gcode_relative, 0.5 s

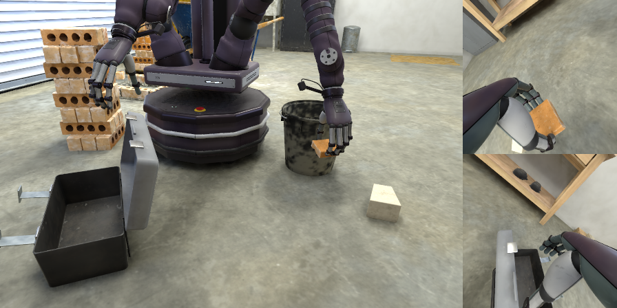R 674 49 427, 0 0 -100, 100 0 0, 114, tips 15 -24 137, 21 109 141, 4 109 141, -13 110 136, -28 111 118. L 399 576 250, -19 -9 -98, -86 -46 21, 61, tips 15 -5 140, 21 -81 140, 4 -81 140, -12 -80 136, -27 -78 121. Camera 1350 582 649, -85 -29 -43, -32 95 0

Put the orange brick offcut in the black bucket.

T2 G91 G1 X-97.3 Y-1.7 Z64.2 A-2.1 B4.0 C10.5 S46.2
